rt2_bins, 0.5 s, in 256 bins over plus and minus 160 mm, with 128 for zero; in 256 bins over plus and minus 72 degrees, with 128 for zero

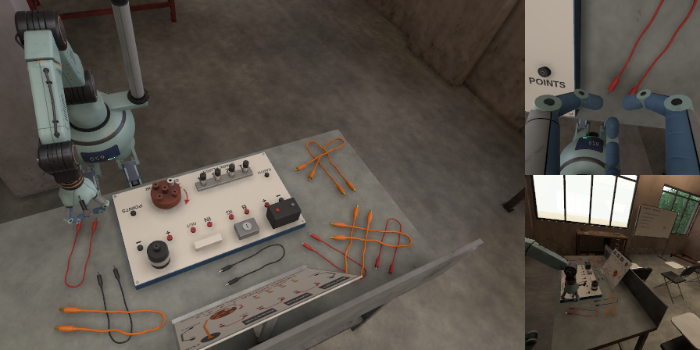R 467 -48 85, 2 0 -100, -35 -94 -1, 29, tips 0 -22 133, 19 11 133, -20 11 133. Base. Camera 1153 115 1047, -52 32 -79, 40 91 10

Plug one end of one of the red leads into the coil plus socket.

0 134 127 103 128 130 128 203 128 128 128 128 128 128 128 128 128 128 128 128
